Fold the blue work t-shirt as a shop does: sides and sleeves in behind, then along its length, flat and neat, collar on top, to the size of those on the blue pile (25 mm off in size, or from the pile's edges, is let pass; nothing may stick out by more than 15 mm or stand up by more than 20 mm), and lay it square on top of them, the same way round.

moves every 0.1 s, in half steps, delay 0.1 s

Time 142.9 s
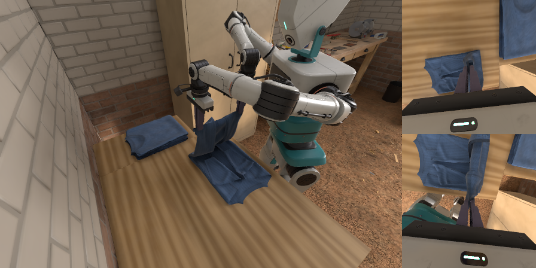C540 R545625438495600508448490585006e542537504 L496624407494600508447490584007e544555340

R533558447493500496500 L534560446494500495500
R533558449491500495500 L533560447493500496500
R530556450491500495500 L533556449491500495500e515516471
R529552452491500495500 L532552451492500494500e514512476
R528550454491500495500e493522456 L529550452492500494500
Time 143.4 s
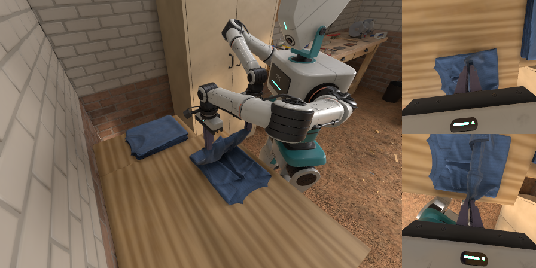C540 R555642422499600502447498585006e537545485 L506642390499600501447499585007e549562328

R527550455489500495500e494524459 L528550454492500494500
R526548457489498495500 L527550455491500495500
R524548461491500495500 L525550459491500495500
R524548463491500495500 L526548462492500494500
R523546464489500495500 L524546463492500494500
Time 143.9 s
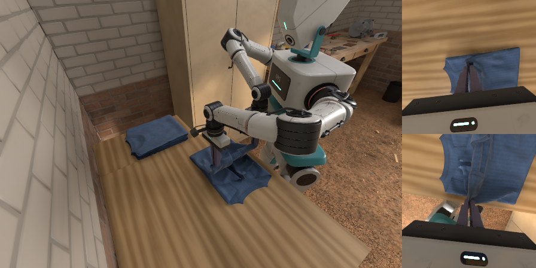C540 R562655411503600495447506585006e536551476 L513655379503600494447507585007e552566324

R520544465489500495500 L522544466491500495500
R519540467491500495500 L521540468491500495500
R520536470491500495500 L518536469491500495500
R516532472491500495500 L517534471491500495500
R514532476491500495500e493536492 L517532475492500494500
